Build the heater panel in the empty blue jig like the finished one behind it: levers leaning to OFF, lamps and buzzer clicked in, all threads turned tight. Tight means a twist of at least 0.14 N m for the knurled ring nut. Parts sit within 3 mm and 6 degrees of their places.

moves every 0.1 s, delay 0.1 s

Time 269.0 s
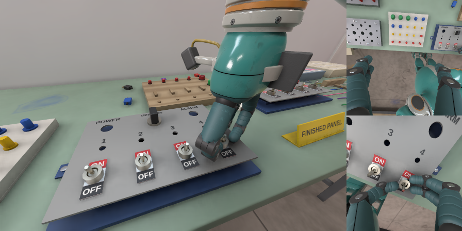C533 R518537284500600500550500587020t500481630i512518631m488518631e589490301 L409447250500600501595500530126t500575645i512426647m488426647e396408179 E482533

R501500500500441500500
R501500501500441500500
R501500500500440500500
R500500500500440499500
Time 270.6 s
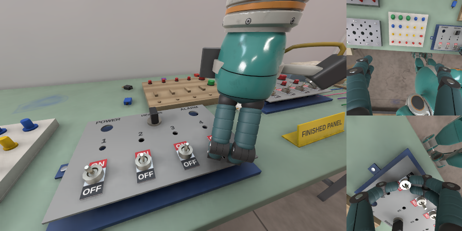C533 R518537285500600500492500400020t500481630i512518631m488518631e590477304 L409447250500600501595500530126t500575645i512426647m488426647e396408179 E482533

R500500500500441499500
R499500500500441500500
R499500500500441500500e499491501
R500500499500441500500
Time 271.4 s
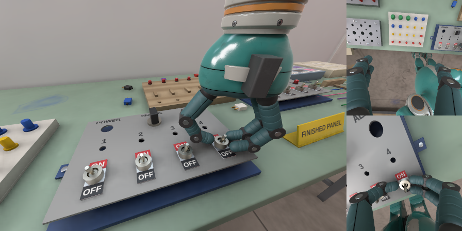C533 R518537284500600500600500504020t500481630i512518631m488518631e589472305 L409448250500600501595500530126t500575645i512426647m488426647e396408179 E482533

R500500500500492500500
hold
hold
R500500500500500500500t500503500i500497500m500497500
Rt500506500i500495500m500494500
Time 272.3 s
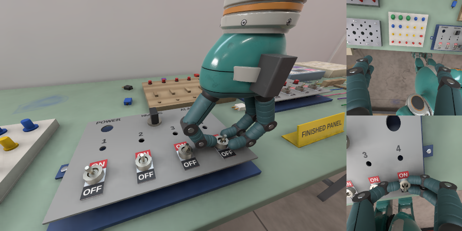C533 R518537284500600500598500518014t500482631i512513631m488513632e589472305 L409448250500600501595500530126t500575645i512426647m488426647e396408179 E482533

Rt500506496i500498497m500497497
Rt500506497i500497498
R500500500500501500500m500496498
R500500500500511500500t500505498
R500500500500525500500
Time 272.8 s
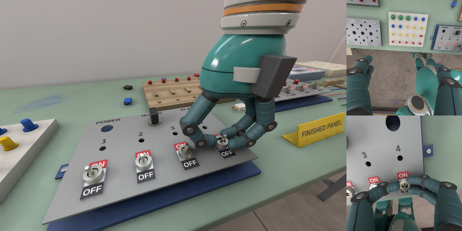C533 R518537284500600500599500515013t500484629i512513630m488514631e589472305 L409448250500600501595500530126t500575645i512426647m488426647e396408179 E482533

R500500500500540501500
R500500501500552501500
R501500501500557500500
R501500501500559500500
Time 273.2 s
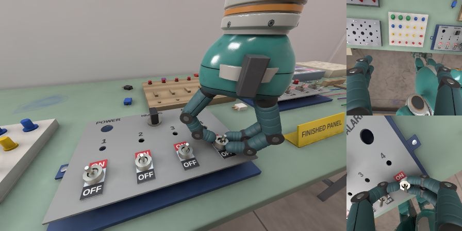C533 R518537284500600500588500452013t500484629i512513630m488514631e590475304 L409448250500600501595500530126t500575645i512426647m488426647e396408179 E482533

R501500500500560500500
R501500500500560501500e501503499
R501500500500559501500
R501499501500559500500
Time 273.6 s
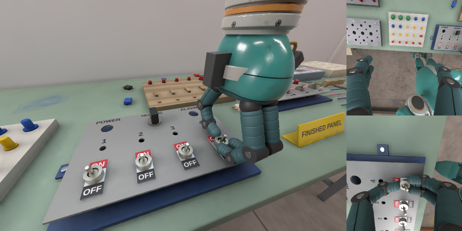C533 R518537285500600500517500401013t500484629i512513630m488514631e590477304 L409448250500600501595500530126t500575645i512426647m488426647e396408179 E482533

R500500500500559500500
R500500500500559501500i500497499m500493497
R500500500500560501500t500504499
R500500500500560500500
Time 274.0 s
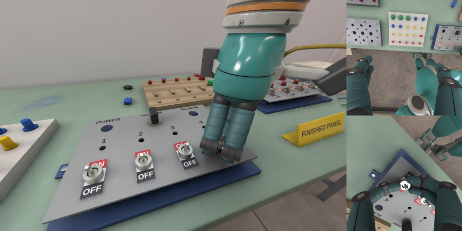C533 R519537284500600500434500425012t500485629i512513630m488515631e590480304 L409447250500600501595500530126t500575645i512426647m488426647e396408179 E482533

R500500500499559500500
R500500500500560501500m500492496
R500500500500559501500e501504499
R500500500500559500500
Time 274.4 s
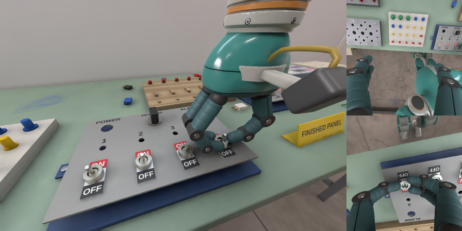C533 R519537284500600500400500505012t500485629i512513630m488515632e590483303 L409447250500600501595500530126t500575645i512426647m488426647e396408179 E482533

R500500500500560500500
R500500500500559501500
R501500500500560501500
R501500500499560500500
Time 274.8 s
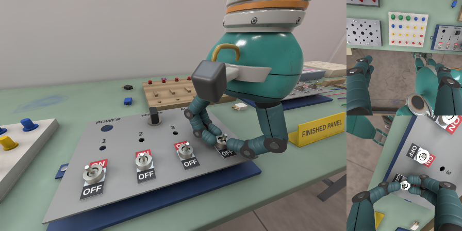C533 R518537284500600500441500581012t500485629i512513630m488515632e590486302 L409447250500600501595500530126t500575645i512426647m488426647e396408179 E482533

R500500500499560500500
R500501500500559500500
R500501500500559500500
R501500500500559500500
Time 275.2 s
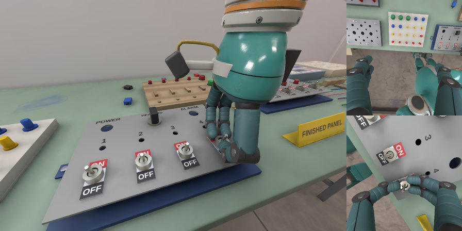C533 R518537284500600500527500596012t500485629i512512630m488515632e589490301 L409447250500600501595500530126t500575645i512426647m488426647e396408179 E482533

R501500500500550500500e500505498
R501500499500539500500t500503499m500493496
R501500499500523500500t500501499i500499499m500497498
R501500499500508500500t500499500i500501500m500501500
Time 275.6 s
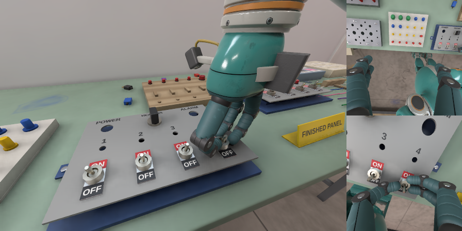C533 R518537284500600500582500558012t500484630i512512630m488514632e589493301 L409448250500600501595500530126t500575645i512426647m488426647e396408179 E482533

Rt500498500i500502500m500502500
Rt500497500i500504500m500504500
hold
Rt500498500
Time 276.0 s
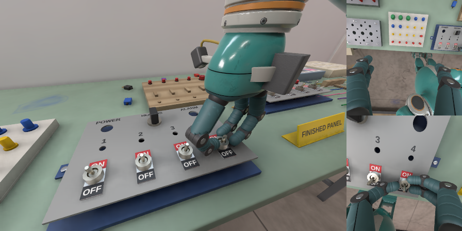C533 R518537284500600500583500555017t500482630i512515630m488517632e589493301 L409448250500600501595500530126t500575645i512426647m488426647e396408179 E482533

Rt500499500i500502500
R499500500500499500500t500501500i500502500m500500499
R500500500500489500500t500501500
R500500500500476500500
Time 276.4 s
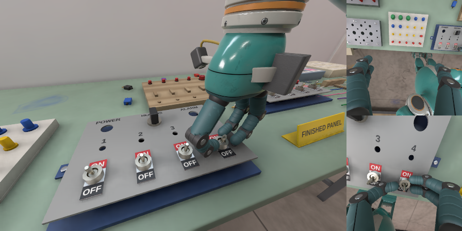C533 R518537284500600500582500557020t500481629i512517630m488518631e589493301 L409448250500600501595500530126t500575645i512426647m488426647e396408179 E482533

R500500500500461500500
R500500500500448500500
R501500499500442500500
R501500499500441500500
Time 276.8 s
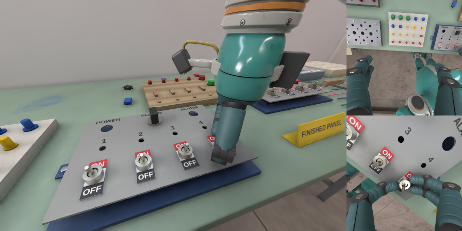C533 R518537284500600500520500598019t500482629i512518630m488518631e590489301 L408448250500600501595500530126t500575645i512426647m488426647e396408179 E482533

R501500500500441500500
R501500501500440500500
R500500501500441500500
R500499501501441500500
